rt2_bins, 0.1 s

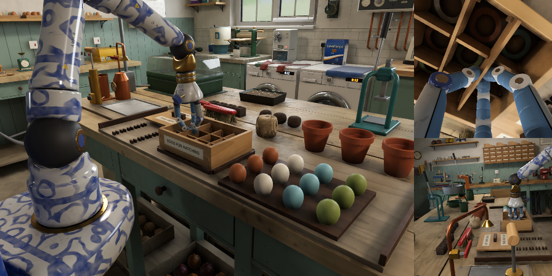R 459 -90 72, -1 -9 -100, 32 94 -9, 0, tips 0 -11 147, 6 4 146, -5 4 146. Base. Camera -300 -538 386, 83 43 -36, 46 -89 -2

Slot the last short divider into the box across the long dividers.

0 128 128 126 128 128 128 255 128 128 128 128 128 128 128 128 128 128 128 128
